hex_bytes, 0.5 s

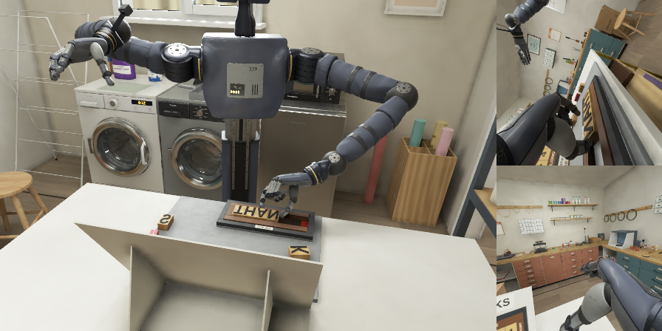R -383 196 843, 26 64 -72, -76 -33 -56, 96, tips 15 -12 123, 21 106 124, 4 106 125, -13 107 122, -28 104 102. L 91 569 858, -40 77 -49, 92 34 -21, 30, tips 15 -17 124, 15 -81 126, 6 -44 74, -10 -41 65, -21 -39 60. Base. Camera 627, 1 45 89, 100 -3 0

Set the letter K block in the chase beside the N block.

8008008008008008000008008008008008008008008008008008008008008008007BD7E07A0800800800B558008008007FF80D7FC800800800800800800800800800800800800
